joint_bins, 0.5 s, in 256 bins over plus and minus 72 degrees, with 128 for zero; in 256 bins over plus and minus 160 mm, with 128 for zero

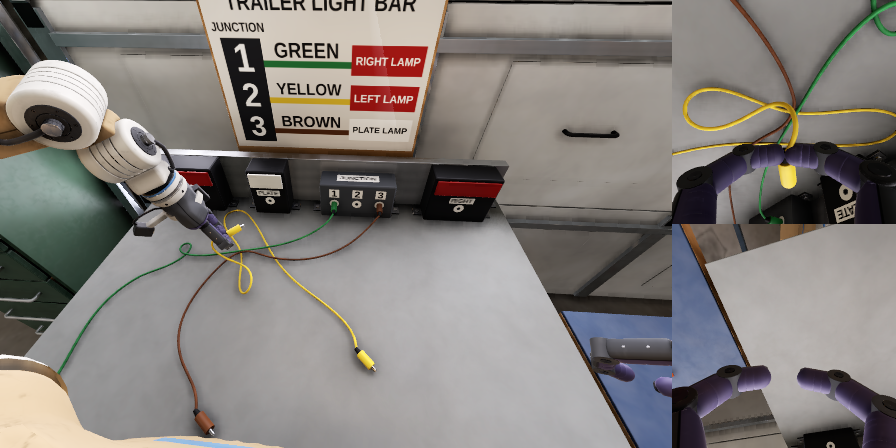R joints 131 37 -86 143 -83 31 109, 283 -221 181, 17 0 -99, 0 100 0, 20, tips 0 -18 130, 0 18 130. L joints 110 75 -99 125 -75 2 19, 365 365 71, 27 -19 -95, 55 84 -1, 0, tips 0 9 129, 0 -7 130. Torso joints 408. Base. Head 21 45. Camera 106 30 479, 66 25 -71, 36 -93 0

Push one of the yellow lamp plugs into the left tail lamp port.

128 128 128 128 128 128 128 40 128 128 128 128 128 128 125 143 131 105 118 118 148 0 128 128 128 128 128 128 128 128 128 128 128 128
